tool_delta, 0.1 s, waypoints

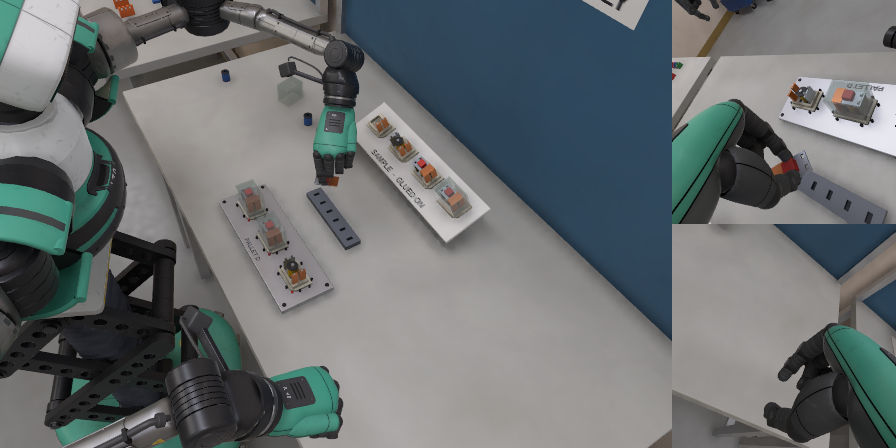R -25 664 231, 0 100 0, 90 0 43, 14, tips 15 26 124, 15 67 126, 7 44 74, -10 40 66, -21 39 59. L -5 715 708, -1 100 -3, 14 3 99, 1, tips 15 -36 124, 16 -59 125, 7 -45 62, -10 -43 56, -22 -42 51. Base. Camera 846, 2 77 63, 100 -2 0

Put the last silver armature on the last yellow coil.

R500500500500500500501t500500500i500500500m500499499r500501499l500500500 L514429512501500544499t501487496i502513496m500500500r500500500l501501501 B500500500
